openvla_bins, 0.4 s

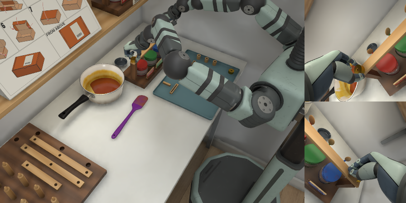R 45 -348 1395, -3 65 76, -85 -41 31, 0, tips 13 37 104, 20 41 105, 6 40 104, -8 36 47. L -85 -191 1252, -4 66 75, 86 41 -31, 12, tips 11 -21 105, 13 -55 105, 6 -37 59, -8 -35 52. Base. Camera 971, 3 -65 -76

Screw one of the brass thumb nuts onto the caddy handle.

128 128 128 128 128 128 0 128 128 128 128 128 128 128 128 128 128 128 128 128 128 128 128 128 128 0 125 124 128 132 130 128 128 128 128 128 128 128 128 128 128
